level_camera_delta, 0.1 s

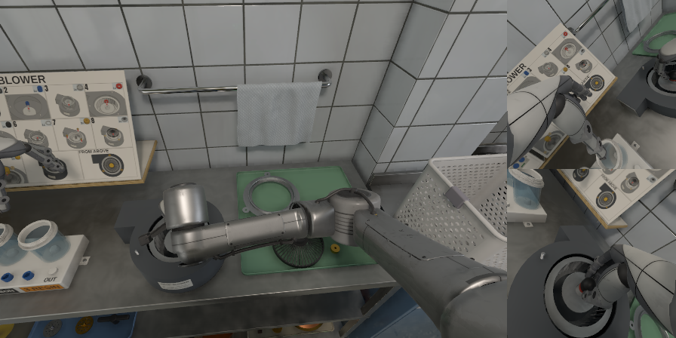R -200 560 353, 0 100 -1, -56 1 83, 23, tips 15 30 134, 26 70 135, 7 69 135, -11 46 60. L -478 385 353, 0 100 1, -26 1 -97, 104, tips 9 10 133, 25 -112 135, 6 -113 135, -11 -113 131. Base. Camera 662, 0 69 73, 100 0 0

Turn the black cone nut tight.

R500500500501500499501t500499500i500501500m500501500 L501500500 B500500500
